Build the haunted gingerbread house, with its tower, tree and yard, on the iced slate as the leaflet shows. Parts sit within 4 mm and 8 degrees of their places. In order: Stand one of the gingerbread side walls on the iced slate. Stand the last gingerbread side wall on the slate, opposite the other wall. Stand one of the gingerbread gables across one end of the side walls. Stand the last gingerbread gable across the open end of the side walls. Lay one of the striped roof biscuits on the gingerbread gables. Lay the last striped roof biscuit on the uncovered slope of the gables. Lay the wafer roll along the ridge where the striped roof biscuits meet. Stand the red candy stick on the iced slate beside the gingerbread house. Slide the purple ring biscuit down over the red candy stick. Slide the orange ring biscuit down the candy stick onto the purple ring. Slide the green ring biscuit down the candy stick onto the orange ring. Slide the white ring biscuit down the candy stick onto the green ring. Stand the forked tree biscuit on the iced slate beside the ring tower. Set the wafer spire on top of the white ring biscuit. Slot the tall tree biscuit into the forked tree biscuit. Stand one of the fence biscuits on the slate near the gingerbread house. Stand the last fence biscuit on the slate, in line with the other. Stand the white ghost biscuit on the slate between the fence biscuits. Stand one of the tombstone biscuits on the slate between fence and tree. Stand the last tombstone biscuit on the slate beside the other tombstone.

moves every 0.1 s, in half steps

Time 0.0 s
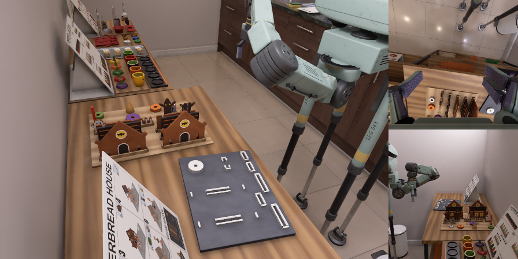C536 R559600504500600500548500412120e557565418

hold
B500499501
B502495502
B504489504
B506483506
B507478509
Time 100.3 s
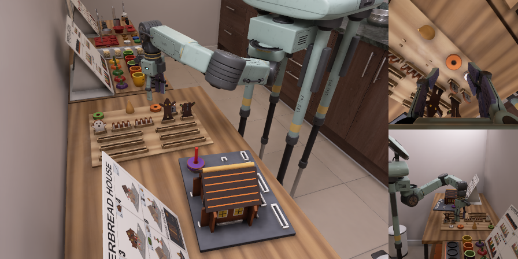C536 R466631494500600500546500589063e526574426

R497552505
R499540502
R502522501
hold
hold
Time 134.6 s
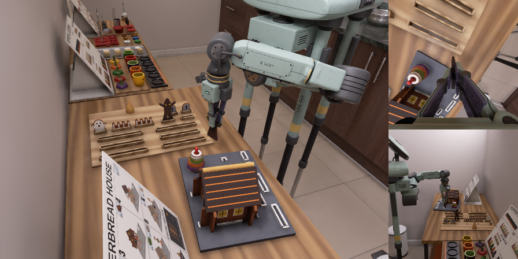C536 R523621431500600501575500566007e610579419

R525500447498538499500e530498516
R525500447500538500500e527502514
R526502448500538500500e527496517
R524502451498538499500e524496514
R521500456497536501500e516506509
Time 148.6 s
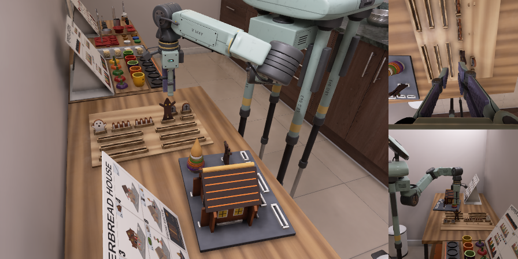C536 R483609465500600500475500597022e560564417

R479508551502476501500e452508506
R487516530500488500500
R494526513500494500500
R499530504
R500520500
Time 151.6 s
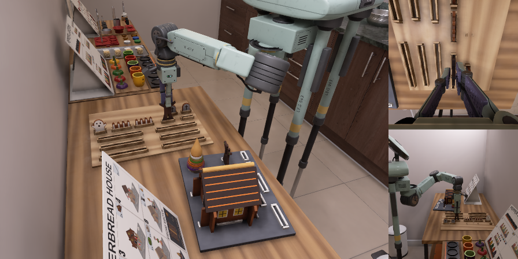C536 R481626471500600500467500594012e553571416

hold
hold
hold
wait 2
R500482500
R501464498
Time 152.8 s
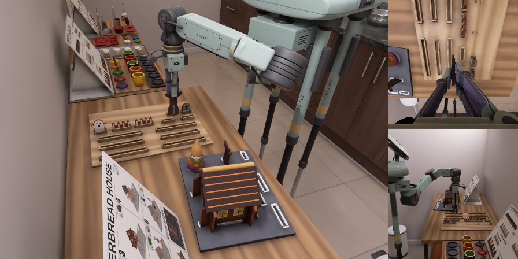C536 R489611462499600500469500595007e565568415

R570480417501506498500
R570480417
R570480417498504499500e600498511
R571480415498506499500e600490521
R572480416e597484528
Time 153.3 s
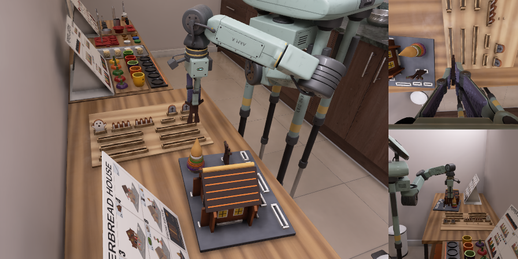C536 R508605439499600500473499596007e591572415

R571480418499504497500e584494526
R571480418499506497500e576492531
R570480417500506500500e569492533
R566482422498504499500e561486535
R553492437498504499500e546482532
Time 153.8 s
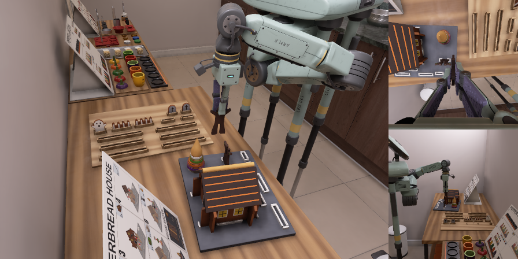C536 R527600417500600501478499597007e612570424

R539504454e532494520
R521520473e519508508
R507530490
R500522500
hold
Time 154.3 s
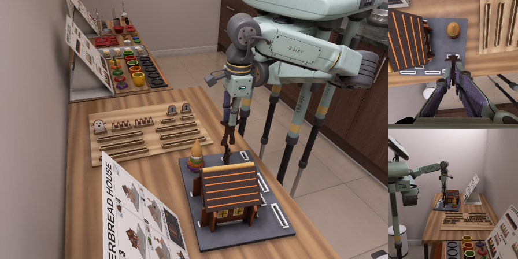C536 R532604411500600501479499598007e617571426

R500500500
hold
R500502500
R503508499
R503518499
R501526498
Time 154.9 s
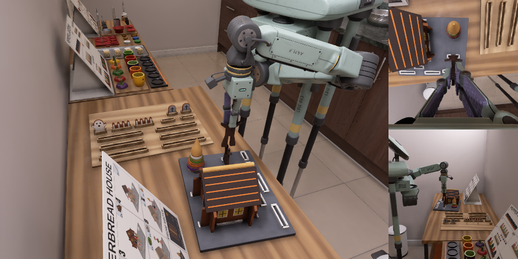C536 R533606411500600500479500598007e618572426

R500530500
R500536500
R502540501
R500540500
R500536500
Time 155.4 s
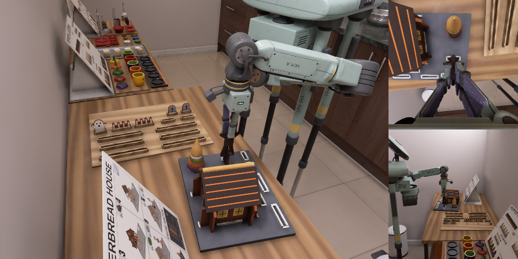C536 R533616411500600500479500598007e619577425

R500540500
R500542500
R502534501
R500518500
R500506500
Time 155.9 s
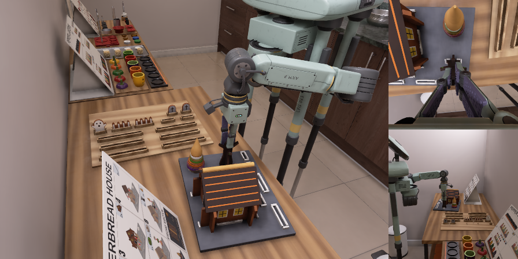C536 R533625411500600500479500598007e621581424

R500502500500502500511
hold
hold
hold
hold
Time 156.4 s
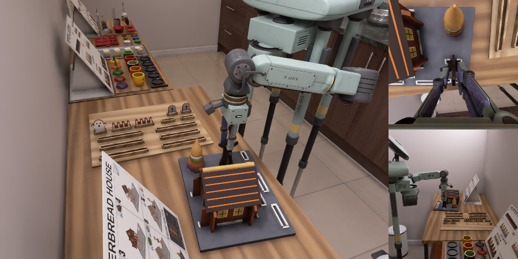C536 R533625411500600500479500598018e621581424

hold
R500484500
R500466500
R495444504
R486432510
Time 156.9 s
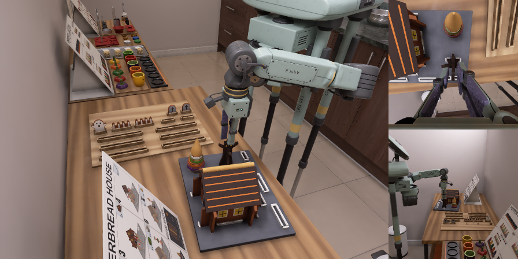C536 R533618411500600500479500598018e619578425

R467444523500498500500
R449470535500496500500
R432496545498496499500
R421512555500496500503
R419520558500496500500
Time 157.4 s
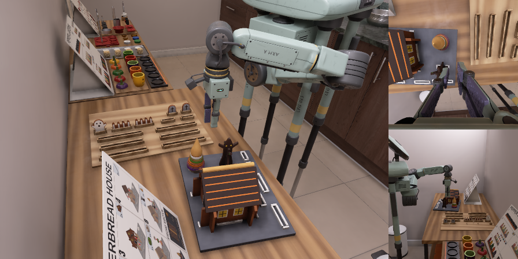C536 R518611421500600500477500597020e606569421

R419522558500496500500
R421522558502496501500e422490480
R419520558502496501500e411516470
R416520559501496503500e403520475
R417522557499496502500
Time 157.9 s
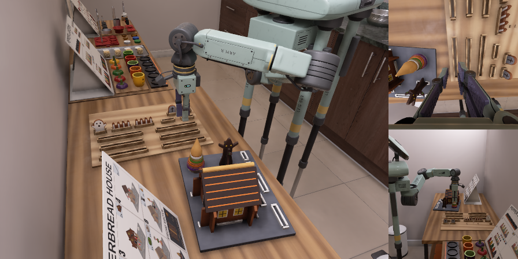C536 R495617437501600500473500596021e582568415

R421520558499496502500e404512492
R419520558501496503500e399528491
R417524557502496501500e400518501
R420522556500496500500e405502515
R419520558499496502500e408500521
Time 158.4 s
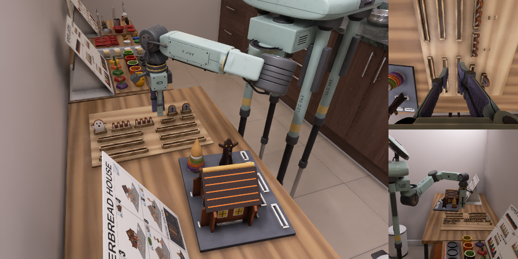C536 R473623453501600500469500595021e555571415

R424520554501496503500
R439524543
R455528530499498502500
R474532516
R492530504
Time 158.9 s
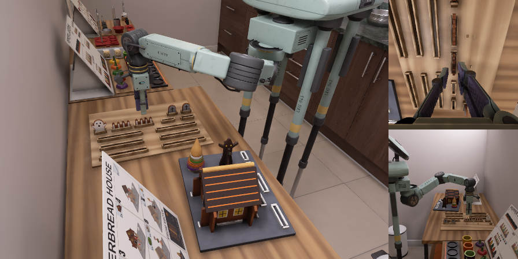C536 R459630463501600500467501594021e538573420

R500520500
hold
hold
hold
hold
R501508498
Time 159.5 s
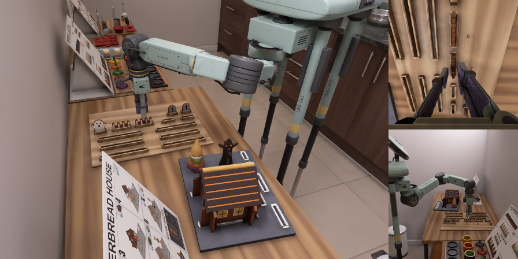C536 R459633463500600500467500594021e538574420

R500518500
R500530500
R499534502
R500528500502500501500
R500516500
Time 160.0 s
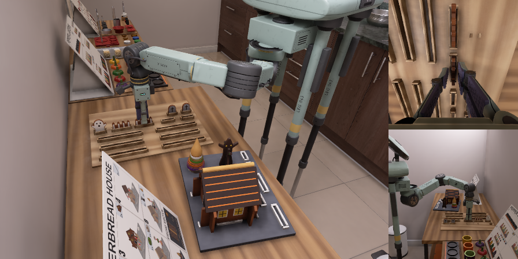C536 R459640463500600500467500594021e537577419

R500506500
hold
R500500500500500500487
hold
hold
hold
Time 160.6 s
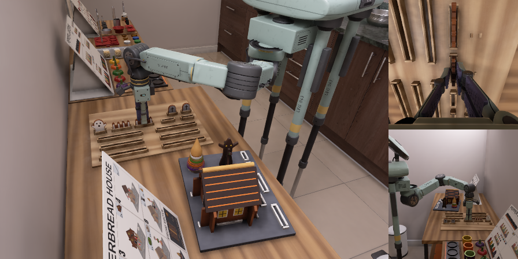C536 R459641463500600500467500594010e537578419

hold
hold
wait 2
R500484500
R501464498
R510442490
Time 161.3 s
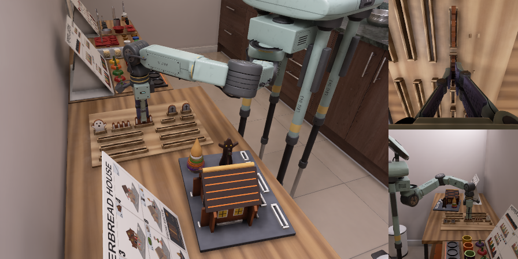C536 R459637463500600500467500594007e538576419

R521434480500502500500
R532448468500512500500
R543468459500526500500
R557476445501532498500
R571476432501534498500
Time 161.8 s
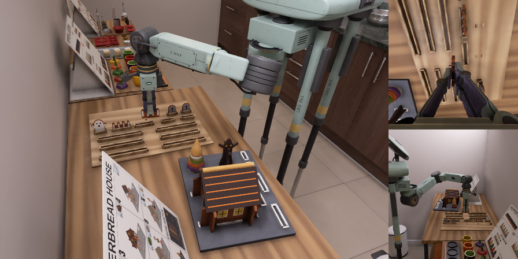C536 R469625454499600501482499598007e551572416

R576476426498536499500
R576476426498536499500
R576476426499534497500
R577474427501534498500e580524490
R576474429501536498500e583508499
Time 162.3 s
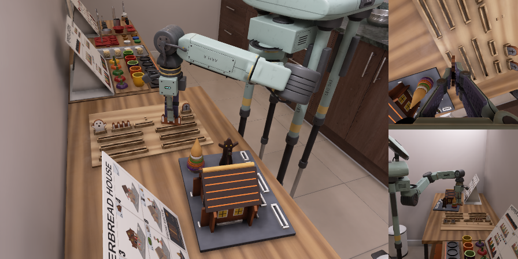C536 R489618434499600500515500599007e575577411

R576476426498536499500e585490510
R576474426498536499500e580490514
R574474427501534498500e576484521
R574476427501534498500e570490522
R576474426498534499500e566488524
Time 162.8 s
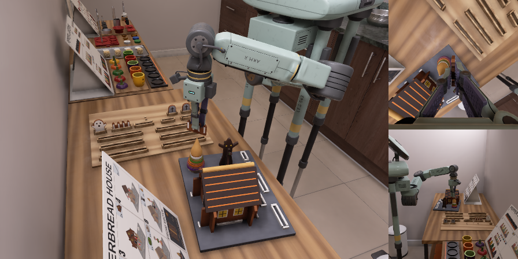C536 R510611413500600501547499588007e597575416

R574474427498534499500e558486525
R574474427498536499500e552492524
R576476426500536500500e549488527
R576476426500536500500e540488523
R577474427498536499500e535484524
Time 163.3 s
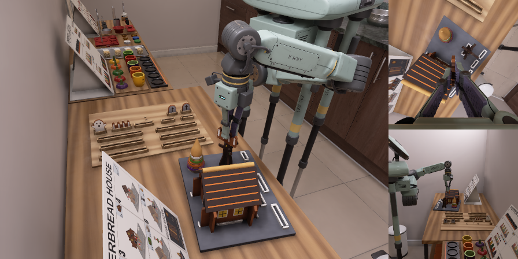C536 R530604394499600501573500569007e611572422

R576474426498536499500e527480524
R574474427498534499500e519490515
R573476429498534499500e511504505
R568482433498538499500e507500505
R557490445498538499500e506488509
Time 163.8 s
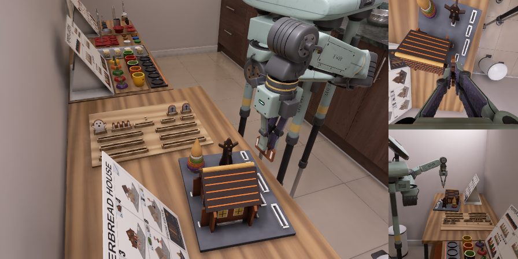C536 R551597374499600501591500541007e616570426

R546498454498534499500e506488509
R538508463498528499500
R534526465498518499500
R533540467
R525552474
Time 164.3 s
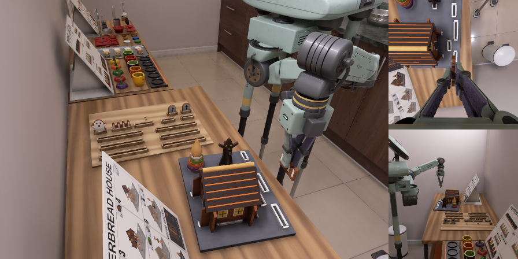C536 R562602364500600500598500521007e618572426

R517560483
R508564491e515510506
R505566496e516504509
R503566499e515516503
R500566500
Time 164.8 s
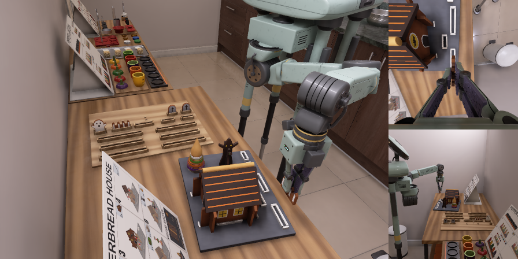C536 R564619361500600500598500521007e623577427

R500566500
R500564500
R500554500
R500542500
R502522501
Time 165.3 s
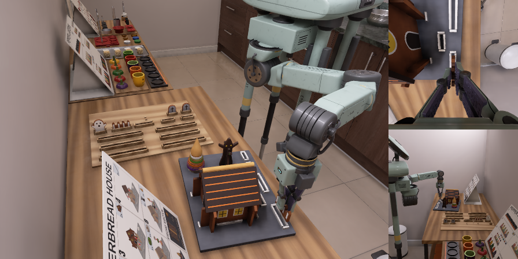C536 R564635361500600500598500521007e626585427

hold
hold
hold
R497506501
R497514501
R497516501
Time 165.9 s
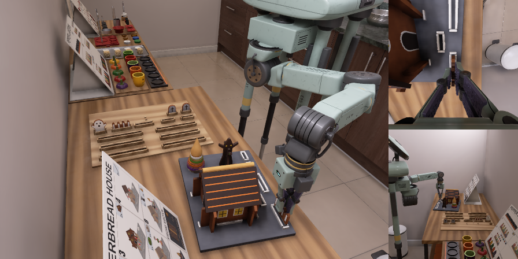C536 R564637361500600500598500521007e626586427

R500514500
R500512500
R500508500
R500504500
R500502500500500500511
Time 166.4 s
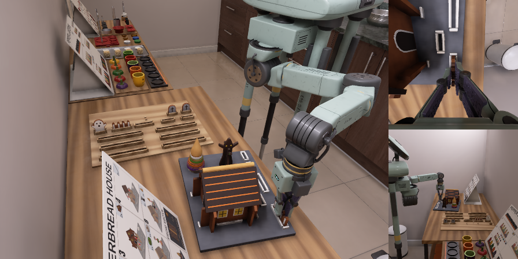C536 R564640361500600500598500521007e626587426

hold
hold
hold
hold
hold
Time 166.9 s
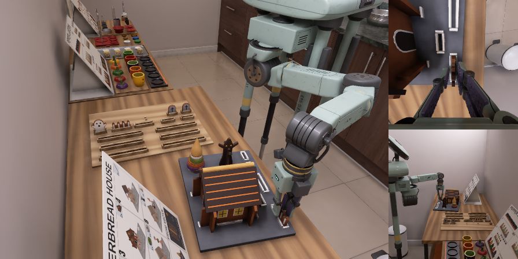C536 R564640361500600500598500521018e626587426

R500484500
R500462500
R500434500
R500412500
R496398502
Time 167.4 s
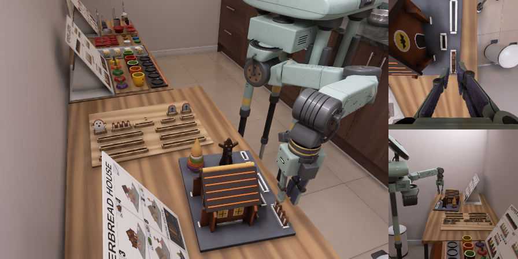C536 R564624361500600500598500521018e624581427

R490398508
R473404518
R458420532501498498500
R453446536501488498500
R451470536502476501500
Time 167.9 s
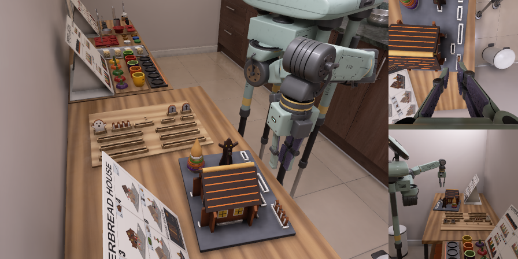C536 R555603368500600500596500527018e618569427

R444488542502468501500e483490496
R435496548500464500503e483490496
R425504555500464500500e478496490
R419508561500468500500e473502483
R417510564502468501500e468504480
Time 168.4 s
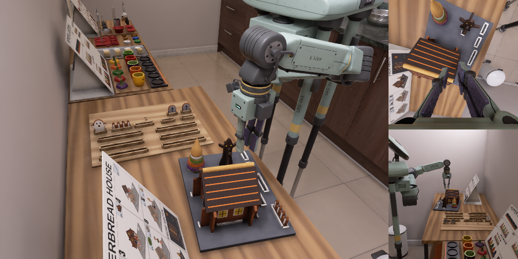C536 R535603383500600500583500556021e612567425

R417510564502468501500e463494484
R417510564500468500500
R418510562500466500500
R418508562502466501500
R415508563502468501500e443504477
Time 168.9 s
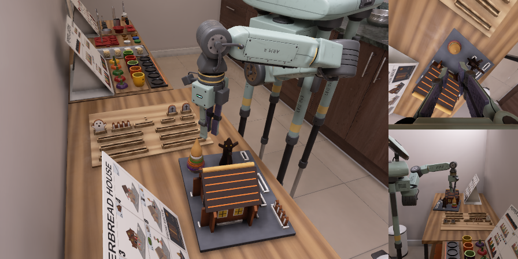C536 R513606400501600500562499579021e600562422

R415510563499468502500e438508477
R415510563499466502500e432508479
R416510566502466501500e426510480
R417510564502468501500e424506487
R418510562500468500500e419512488
